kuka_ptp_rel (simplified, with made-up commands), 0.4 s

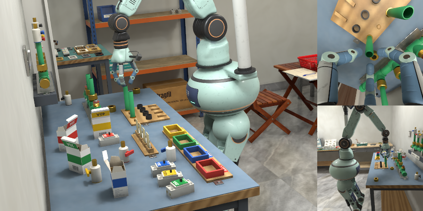R joints -7 20 120 -1 35 0, 411 51 135, 1 0 -100, 99 15 1, 34, tips 0 -26 145, 21 12 145, -22 12 145. Torso joints 319. Base. Camera 714 1767 574, -24 -92 -30, -96 27 -8

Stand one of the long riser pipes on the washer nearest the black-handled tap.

PTP_REL {A1 0.01, A2 5.62, A3 0.93, A4 -0.30, A5 -6.57, A6 0.34}
GRIP(21.1)
SET_thumb({thumb_x 0.0, thumb_y 7.6, thumb_z -0.9})
SET_index({index_x -7.6, index_y -4.3, index_z -1.1})
SET_middle({middle_x 8.3, middle_y -4.8, middle_z -1.5})
